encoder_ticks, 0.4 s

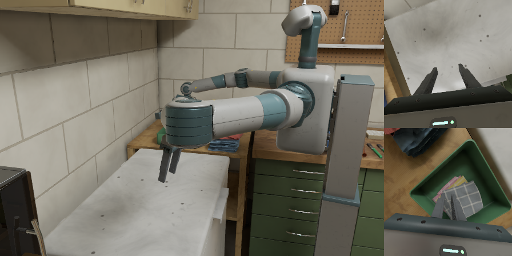R joints 85 42 -99 58 -86 77 -127, 739 -440 62, 0 0 -100, 59 80 0, 20. L joints 105 71 -110 140 -105 78 70, 457 339 166, 24 1 -97, 0 -100 -1, 68. Torso joints 765. Base. Camera -35 1243 665, 38 -87 -30, -91 -40 1
3016,2522,916,2707,1066,2924,599,20,3247,2855,792,3638,858,2933,2849,68,765,0,0,2048

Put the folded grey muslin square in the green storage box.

3019,2521,917,2701,1067,2929,819,28,3247,2855,792,3637,858,2933,2849,68,765,0,0,2048
